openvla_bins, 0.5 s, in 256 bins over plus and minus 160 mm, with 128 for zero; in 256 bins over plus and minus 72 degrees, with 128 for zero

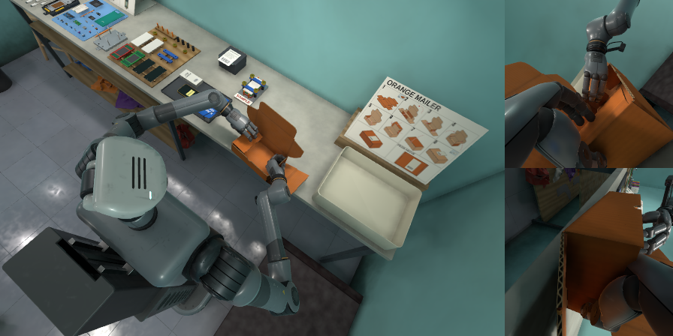R 135 -19 1073, 57 -32 76, -71 -66 26, 0, tips 14 41 122, 24 55 124, 6 55 124, -13 55 120. L -26 -150 1082, 39 47 79, -70 -41 58, 48, tips 16 -15 124, 26 -77 125, 6 -83 125, -15 -77 121. Base. Camera 1775, 10 -44 -89

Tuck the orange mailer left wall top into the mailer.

128 128 128 128 128 128 0 128 128 128 128 128 128 128 128 128 128 128 128 131 130 138 152 119 131 81 128 127 127 128 128 128 128 128 128 128 129 128 128 128 128
